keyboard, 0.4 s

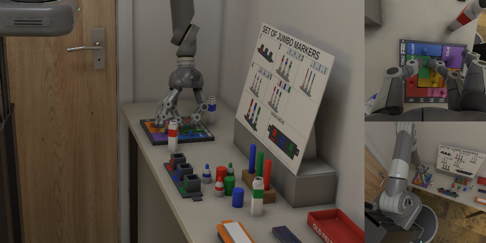R 34 642 1727, 5 94 -34, -96 -5 -28, 7, tips 0 -17 175, 30 95 176, 0 14 178, -30 95 176. Base. Camera 691, 1 35 94, 100 -3 0

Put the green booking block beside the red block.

> f6 x7
